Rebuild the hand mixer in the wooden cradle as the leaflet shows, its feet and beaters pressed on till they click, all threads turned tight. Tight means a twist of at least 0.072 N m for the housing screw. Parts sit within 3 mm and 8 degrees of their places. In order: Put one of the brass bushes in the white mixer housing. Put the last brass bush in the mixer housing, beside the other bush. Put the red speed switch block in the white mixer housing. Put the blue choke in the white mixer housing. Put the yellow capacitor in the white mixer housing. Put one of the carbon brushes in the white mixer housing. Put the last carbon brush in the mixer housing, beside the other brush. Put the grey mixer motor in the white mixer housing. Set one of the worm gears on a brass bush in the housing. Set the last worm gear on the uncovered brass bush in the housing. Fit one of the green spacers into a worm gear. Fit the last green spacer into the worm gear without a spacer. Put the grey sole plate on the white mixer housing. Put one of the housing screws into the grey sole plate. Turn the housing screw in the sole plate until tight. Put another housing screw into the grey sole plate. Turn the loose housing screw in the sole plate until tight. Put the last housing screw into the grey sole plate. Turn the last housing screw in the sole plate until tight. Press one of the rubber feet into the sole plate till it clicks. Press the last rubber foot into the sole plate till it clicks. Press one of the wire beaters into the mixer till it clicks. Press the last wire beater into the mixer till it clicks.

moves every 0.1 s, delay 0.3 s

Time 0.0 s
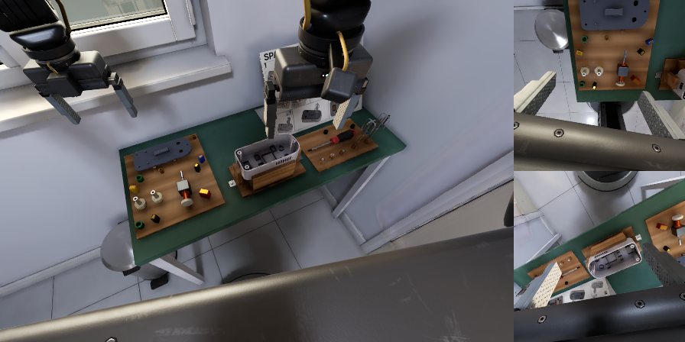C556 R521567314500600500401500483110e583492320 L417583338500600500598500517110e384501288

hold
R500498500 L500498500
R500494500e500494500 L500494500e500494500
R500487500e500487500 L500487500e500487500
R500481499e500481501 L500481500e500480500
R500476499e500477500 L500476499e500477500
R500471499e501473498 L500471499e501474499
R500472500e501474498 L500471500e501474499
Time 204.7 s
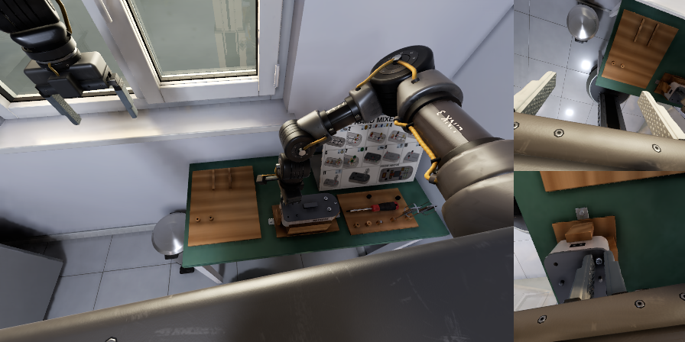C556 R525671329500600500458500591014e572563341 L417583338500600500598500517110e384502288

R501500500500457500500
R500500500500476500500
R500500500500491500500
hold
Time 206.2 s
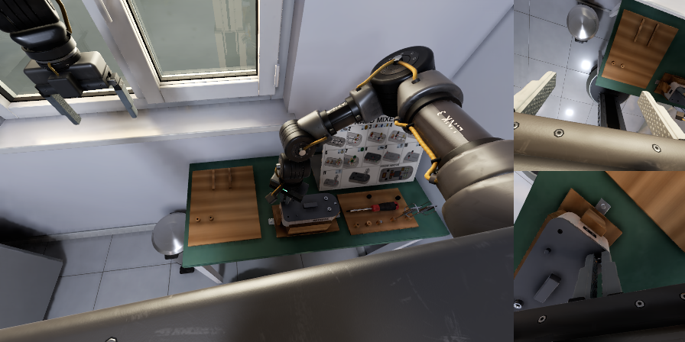C556 R525671329500600500427500568008e573565340 L417583338500600500598500517110e384502288

R500500499500563500500e505510497
R500500499500563500500
R500500500500563500500
R500500500500560500500
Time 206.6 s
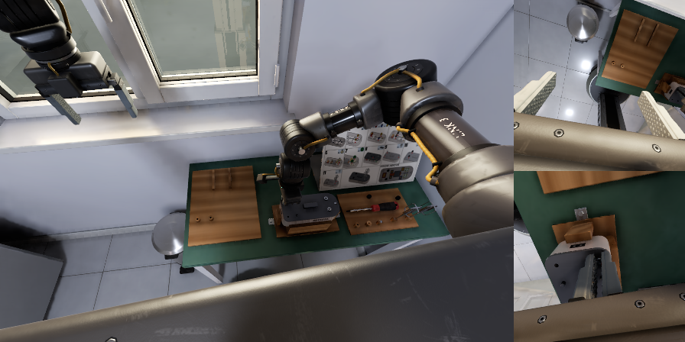C556 R525671329500600500503500600008e576569339 L417583338500600500598500517110e383502288

R500500500500548500500
R500500500500533500500
R500500500500523500500
R500500500500521500500e501500500
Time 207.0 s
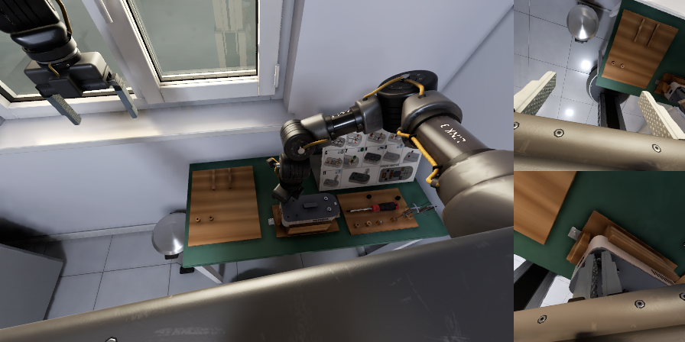C556 R525671329500600500573500568008e578574338 L417583338500600500598500517110e383502288

R500500499500521500500
R500500499500523500500
R500500499500536500500
R500500500500551500500
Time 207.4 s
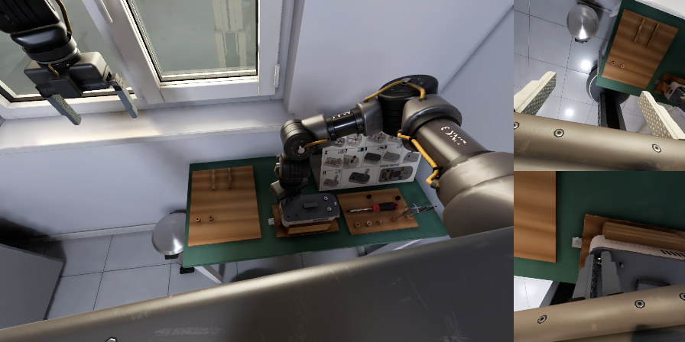C556 R525671329500600500591500542008e579574338 L417583338500600500598500517110e383502288

R500500500500561500500
R500500500500563500500e500500500
R500500500500563500500e499498501
R500500500500563500500
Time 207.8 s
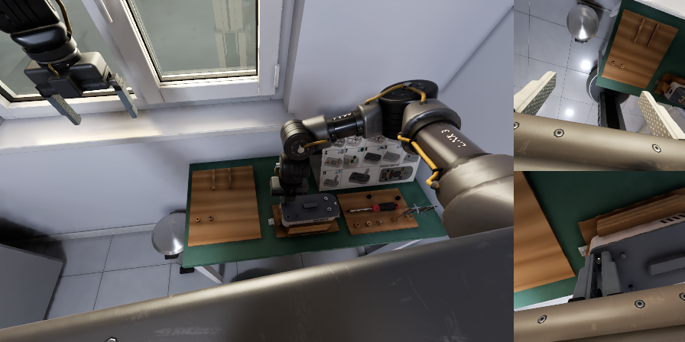C556 R525671329500600500598500482008e580578336 L417583338500600500598500517110e383502288

R499500500500564500500e500501500
R499500500500564500500e499498501
R499500500500563500500
R499500500500563500500e500497501
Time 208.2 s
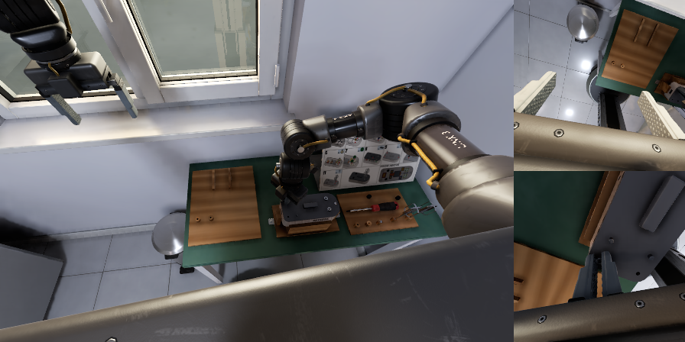C556 R525671329500600500550500414008e580578336 L417583338500600500598500517110e384502288

R500500500500563500500e500497501
R500500500500563500500
R500500500500564500500e504508497
R500500500500561500510
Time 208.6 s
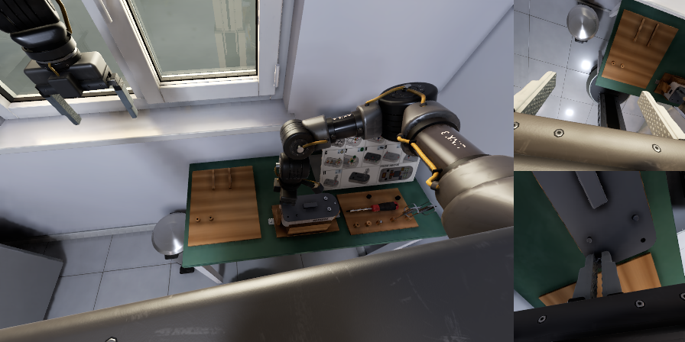C556 R525671329500600500468500405008e579577337 L417583338500600500598500517110e383502288

R500500500500543501506e502502499
R500500499500523501500
R500500499500509500500
hold
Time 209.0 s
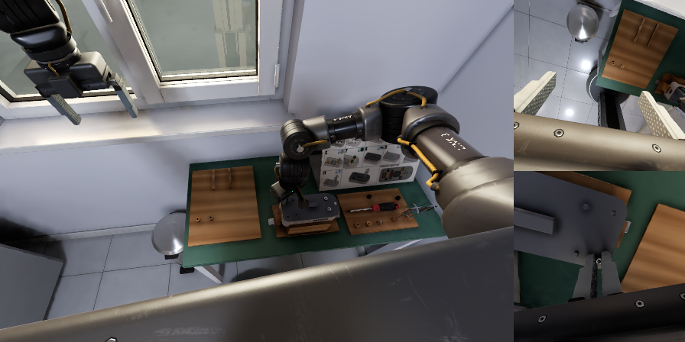C556 R525671329500600500411500454018e580579336 L417583338500600500598500517110e383502288

hold
hold
hold
hold
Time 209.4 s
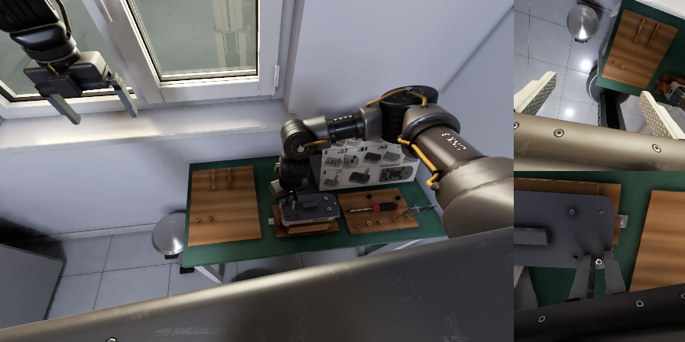C556 R525671329500600500408500462014e580579336 L417583338500600500598500517110e384502288

R500499500500478500500e498494502
R500499500500456500500
R500499501500442500500
R500500500500439500500e496489504
R500500500500438500500
R500500500500436500500
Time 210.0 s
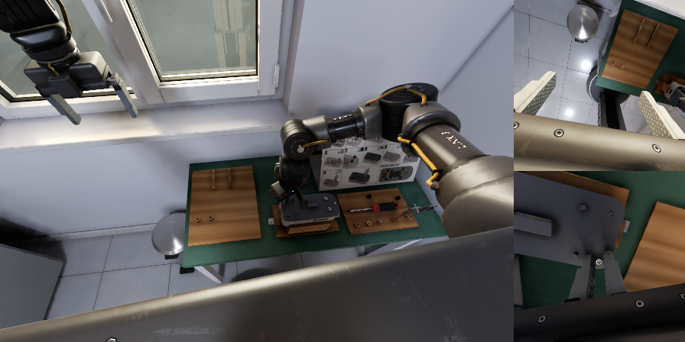C556 R525671329500600500428500430014e580577337 L417583338500600500598500517110e383502288

R500500500500437500500e495489504
R500500500500437501500
R500499500500436501500
R500499499500437500500e495490503
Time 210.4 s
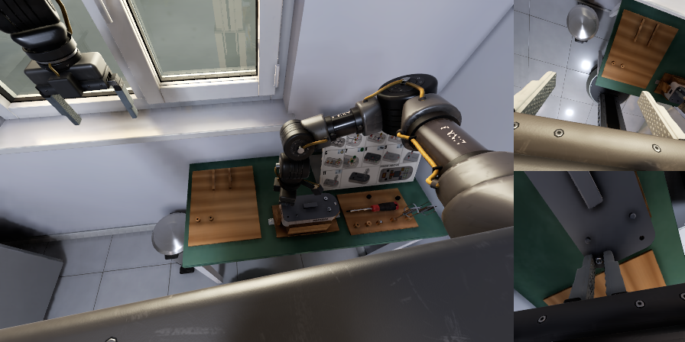C556 R525671329500600500504500400014e578573338 L417584338500600500598500517110e383502288

R500499500500437500500
R500500500500437500500e492486504
R499500500500436500500
R500500500501436500500
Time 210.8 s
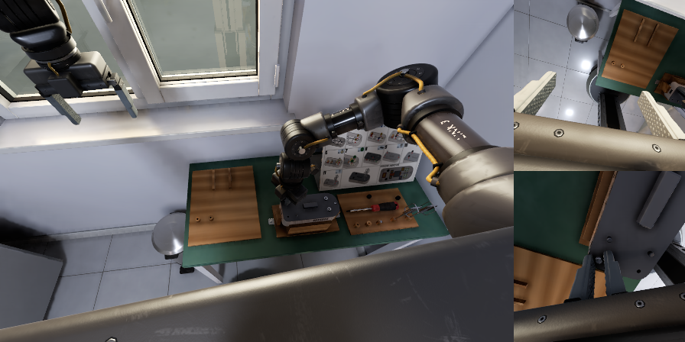C556 R525671329500600500578500438014e575569339 L417583338500600500598500517110e383502288

R500500500500437501500
R500500500500437501500e500495501
R500499500500436500500
R500499500501436500500e497499500
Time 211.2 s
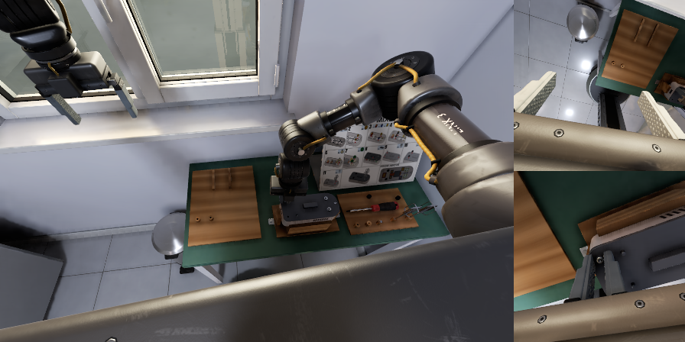C556 R525671329500600500598500518014e573564341 L417583338500600500598500517110e384502288

R500499500500436500500e503501500
R501501499500437500500
R500500500500437500500e501501500
R500500500500437500500
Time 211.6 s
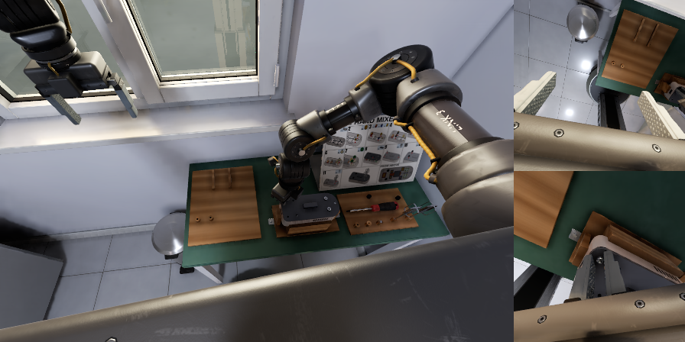C556 R525671329500600500550500587014e572564341 L417583338500600500598500517110e383502288

R500500500500436500500e499499500
R500500500500437501500e502502499
R500500500500437500500
R501500500500441500486
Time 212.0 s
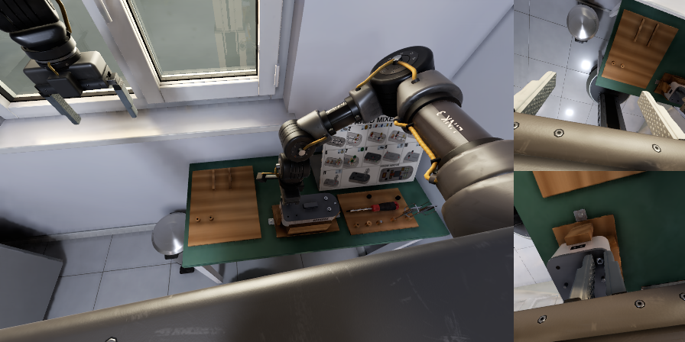C556 R525671329500600500467500594014e571563341 L417583338500600500598500517110e383502288

R500499500500457500500
R500500499500477500500
R500500500500491500500
hold
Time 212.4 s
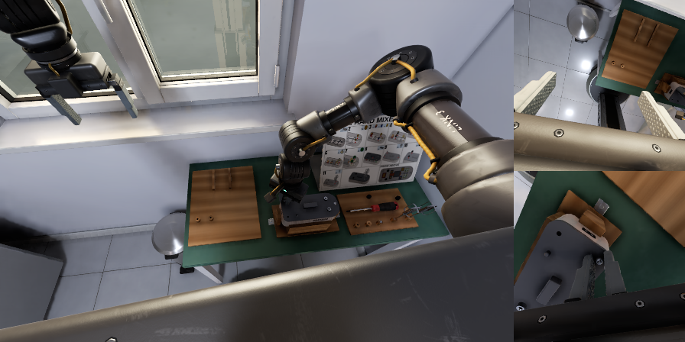C556 R525671329500600500408500540014e571562341 L417584338500600500598500517110e383502288

hold
hold
hold
hold
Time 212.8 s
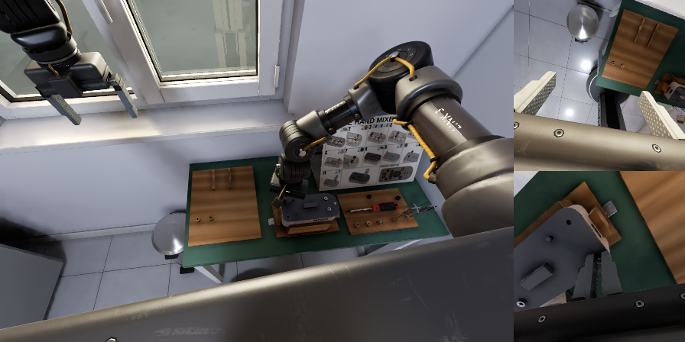C556 R525671329500600500404500528008e570562341 L417583338500600500598500517110e383502288

R500500500500522500500
R500500500500544500500
R500500500500558500500
R500500500500560500500
R500500499500563500500
R500500499500563500500e508509498
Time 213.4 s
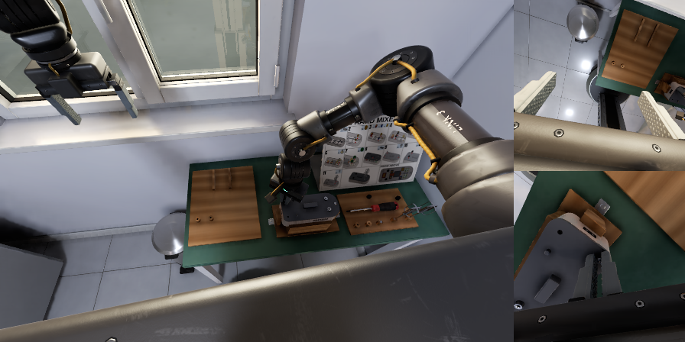C556 R525671329500600500427500568008e573564340 L417584338500600500598500517110e383502288

R500500499500564500500
R500500500500563500500
R500500500500563500500
R500500500500564500500
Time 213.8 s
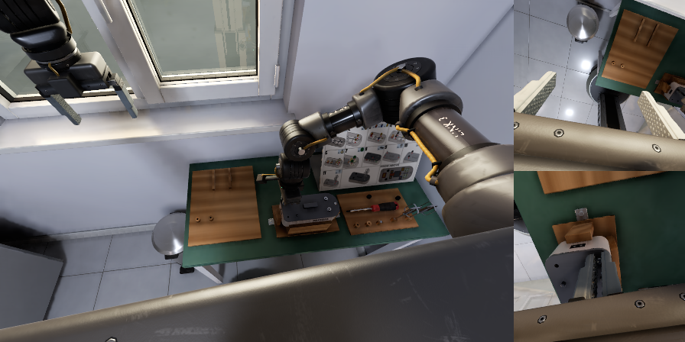C556 R525671329500600500504500600008e575568339 L417583338500600500598500517110e383502288

R500500499500563500500e505509497
R500500499500563500500
R500500499500563500500
R500500500500563500500
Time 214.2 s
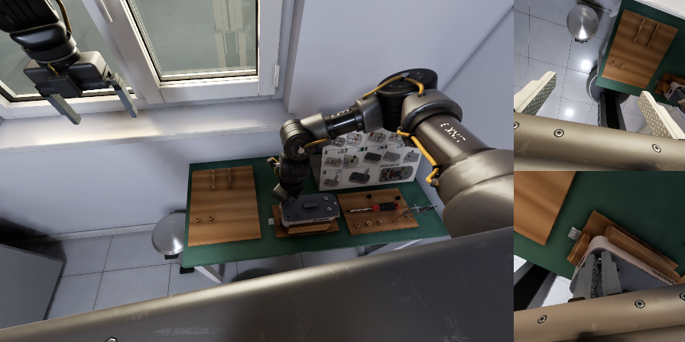C556 R525671329500600500578500562008e578573338 L417583338500600500598500517110e383502288

R500500500500563500500
R500499500500563500500e502503499
R500499499500563500500e499497501
R500500500500563500500
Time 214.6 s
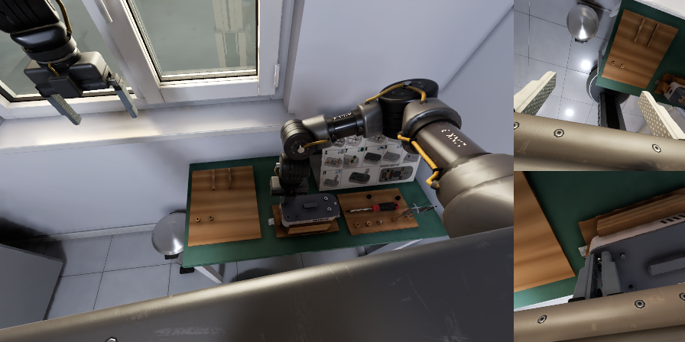C556 R525671329500600500598500482008e580577337 L417583338500600500598500517110e383502288

R499500500500564500500e501503499
R499499500500563500500e499498501
R499499500500564500500e499498501
R499500500500563500500e500498501
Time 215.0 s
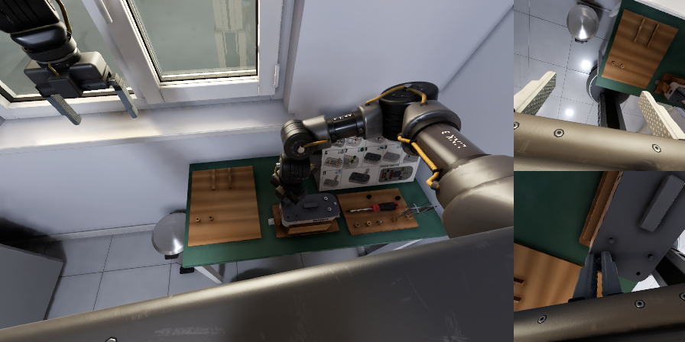C556 R525671329500600500551500414008e580578336 L417583338500600500598500517110e383502288

R499499500500564500500e500497501
R499499500500564500500
R500500500500564500500e503505498
R500500500500560500510
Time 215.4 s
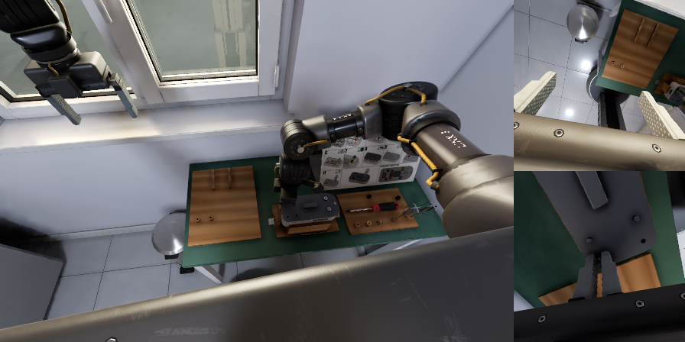C556 R525671329500600500468500405008e580577337 L417583338500600500598500517110e383502288

R500499500500543501506
R500499500500524501500
R501500499500509500500
hold
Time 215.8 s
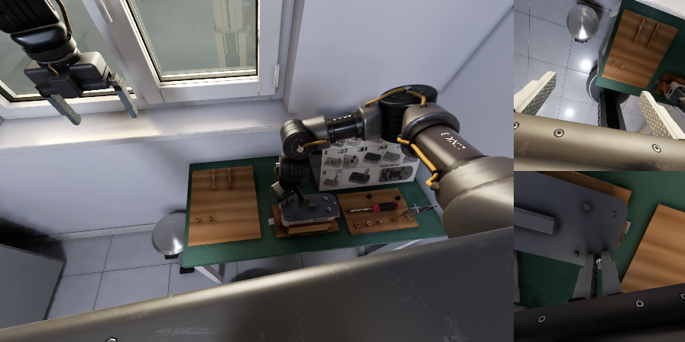C556 R525671329500600500411500454016e581579336 L417583338500600500598500517110e383502288

hold
hold
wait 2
R500500500500478500500
R500500500500457500500e497491504
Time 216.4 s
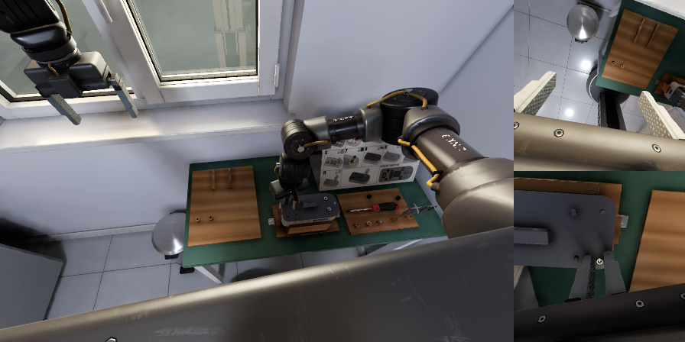C556 R525671329500600500408500461014e581580336 L417583338500600500598500517110e384502288

R500500500500442500500
R500500500500439500500
R499499500500437500500
R500500499500436500500e495488504
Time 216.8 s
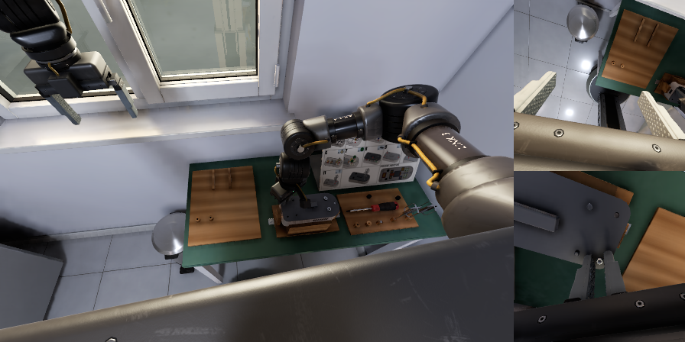C556 R525671329500600500435500424014e580577337 L417583338500600500598500517110e383502288

R500499499500437500500
R500500500500438500500
R500500500500437500500
R500500500500437500500e495488504
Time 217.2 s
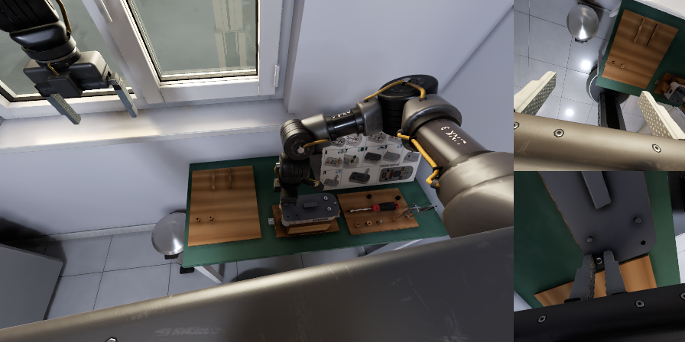C556 R525671329500600500515500401014e578573338 L417583338500600500598500517110e383502288

R500499500500436501500
R500499500500437500500
R500500500500437500500e493489503
R500500500500437500500
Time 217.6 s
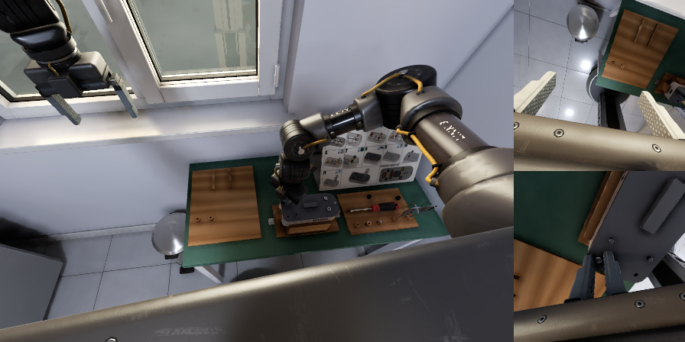C556 R525671329500600500584500447014e576569339 L417583338500600500598500517110e384502288

R500500500500437500500
R500499500500436500500e492487503
R500500500500436501500e497494501
R501500500500436501500
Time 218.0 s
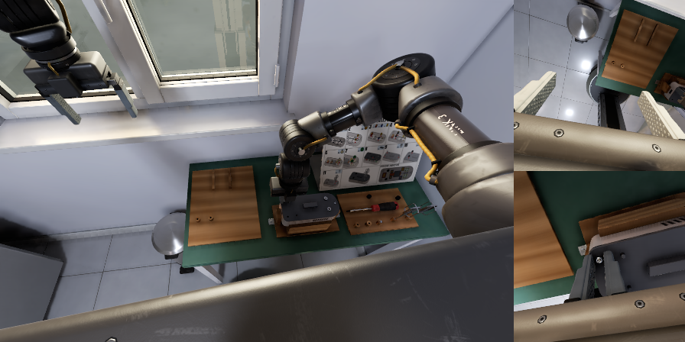C556 R525671329500600500596500528014e573565340 L417583338500600500598500517110e384502288

R501500499500436500500e503501500
R500499500500437500500e502501500
R500500500500437500500
R500500500500437500500e502501500
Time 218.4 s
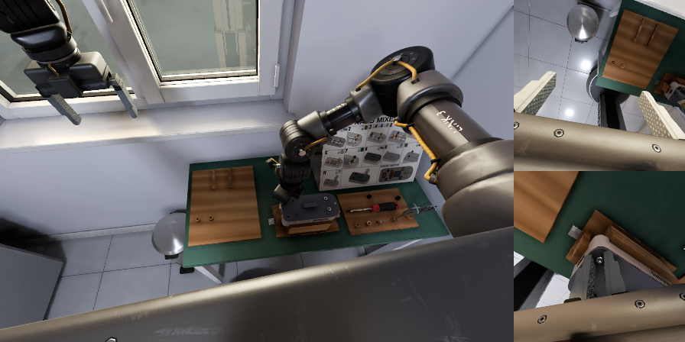C556 R525671329500600500540500592014e572563341 L417583338500600500598500517110e383502288

R500500500500437500500
R500500499500437500500
R499499500500437501500
R500500500500440500486
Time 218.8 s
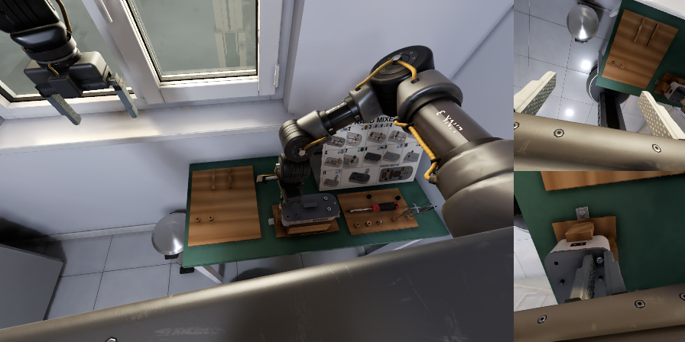C556 R525671329500600500457501590014e572564341 L417583338500600500598500517110e384502288

R500500500500457500500
R500500500500477500500
R500499500500492500500
hold
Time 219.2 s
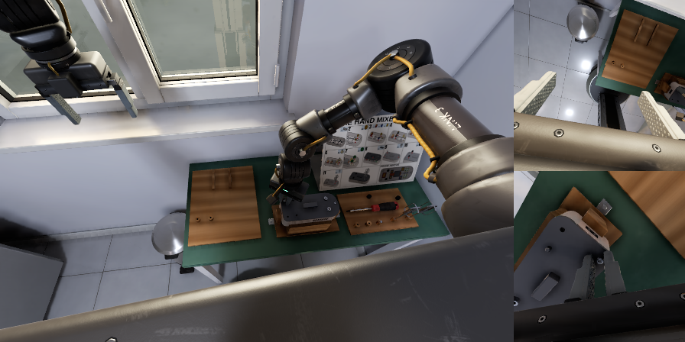C556 R525671329500600500406500535008e569560341 L417583338500600500598500517110e384502288

hold
R500499500500500500500
hold
hold
hold
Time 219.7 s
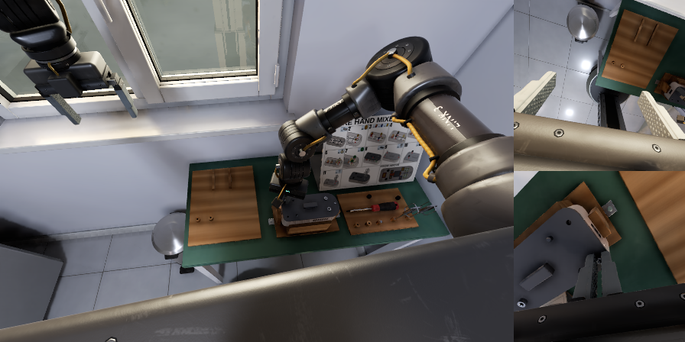C556 R525671329500600500404500528008e569560341 L417583338500600500598500517110e383502288

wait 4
R500499499500521500500
R500499499500543500500
R500499500500558500500
R500499500500562500500
R500499500500563500500e508509498
R500499500500563500500
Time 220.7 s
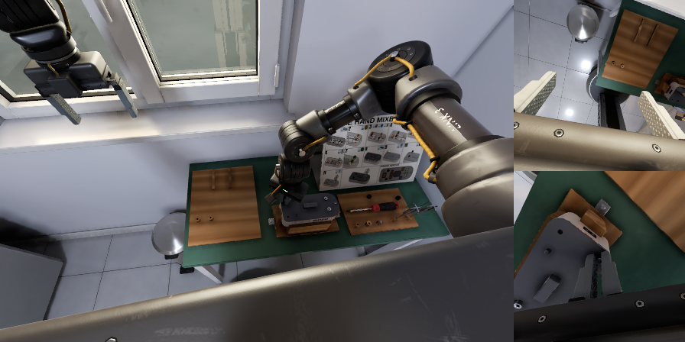C556 R525671329500600500427500568008e571563341 L417583338500600500598500517110e384502288

R500499500500563500500
R500499499500563500500
R500499499500563500500
R500499500500563500500e506507498
